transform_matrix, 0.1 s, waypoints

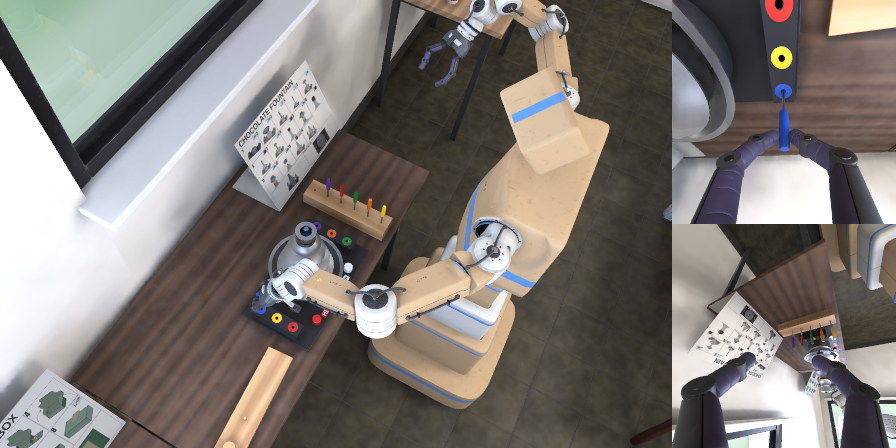R 400 -300 376, 32 55 -77, -86 50 0, 65, tips 0 -41 146, 0 40 147. L 524 514 152, 45 0 -89, 1 100 0, 8, tips 0 13 146, 0 -12 147. Base. Camera 104 993 1647, 20 -46 -87, -88 -48 5
right matrix: -0.388 -0.865 0.319 0.400 -0.664 0.502 0.554 -0.300 -0.639 0.003 -0.769 0.376; gripper: 0.065; thumb: 0.000 -0.041 0.146; index: 0.000 0.040 0.147
left matrix: -0.892 0.008 0.452 0.524 0.006 1.000 -0.005 0.514 -0.452 -0.002 -0.892 0.152; gripper: 0.008; thumb: 0.000 0.013 0.146; index: 0.000 -0.012 0.147
base: 0.000 0.000 0.000

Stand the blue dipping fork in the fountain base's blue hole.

right matrix: -0.388 -0.865 0.319 0.400 -0.663 0.502 0.555 -0.300 -0.640 0.004 -0.768 0.376; gripper: 0.066; thumb: 0.000 -0.042 0.146; index: 0.000 0.041 0.147
left matrix: -0.892 0.007 0.451 0.525 0.006 1.000 -0.005 0.512 -0.451 -0.002 -0.892 0.146; gripper: 0.000; thumb: 0.000 0.008 0.144; index: 0.000 -0.005 0.145
